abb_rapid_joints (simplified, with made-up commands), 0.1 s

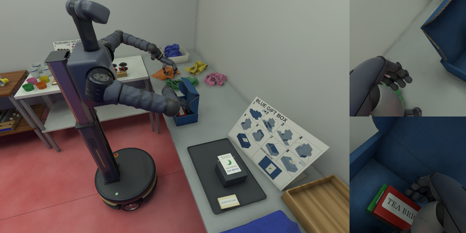R joints 68 14 -105 92 28 -72 96, 519 19 35, 0 0 -100, 100 1 0, 67, tips 15 5 125, 22 87 125, 4 87 125, -13 88 122, -28 90 109. L joints 79 75 -89 124 55 -47 42, 499 258 220, 9 -5 -99, -94 34 -10, 45, tips 15 -17 124, 21 -77 126, 4 -77 126, -12 -78 122, -27 -80 109. Torso joints 741. Base. Camera 216 -945 867, 19 73 -66, 96 -27 -2
T_ROB_R: MoveAbsJ [67.7,14.1,-104.6,91.9,27.8,-71.8,96.3], v10, fine, tool0;
T_ROB_R: g_MoveTo 67.1;
T_ROB_R: Set_thumb [15.1,5.2,124.6];
T_ROB_R: Set_index [21.6,87.4,125.3];
T_ROB_R: Set_middle [3.6,87.3,125.4];
T_ROB_R: Set_ring [-12.7,87.9,121.7];
T_ROB_R: Set_little [-27.7,89.6,109.1];
T_ROB_L: MoveAbsJ [79.1,74.7,-89.4,124.0,55.4,-47.4,41.9], v10, fine, tool0;
T_ROB_L: g_MoveTo 45.4;
T_ROB_L: Set_thumb [15.0,-16.7,124.2];
T_ROB_L: Set_index [21.2,-77.2,125.8];
T_ROB_L: Set_middle [4.3,-76.8,125.5];
T_ROB_L: Set_ring [-12.3,-77.7,121.9];
T_ROB_L: Set_little [-27.3,-79.6,109.5];
Set_torso [741.2];
Set_base [0.0,0.0,0.0];

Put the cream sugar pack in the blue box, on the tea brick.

T_ROB_R: g_MoveTo 67.9;
T_ROB_R: Set_thumb [15.2,5.4,124.6];
T_ROB_R: Set_index [21.5,87.7,125.3];
T_ROB_R: Set_middle [3.6,87.6,125.4];
T_ROB_R: Set_ring [-12.7,88.1,121.7];
T_ROB_R: Set_little [-27.9,90.5,108.4];
T_ROB_L: Set_thumb [15.1,-16.6,124.2];
T_ROB_L: Set_ring [-12.3,-77.2,121.9];
T_ROB_L: Set_little [-27.9,-79.3,109.4];
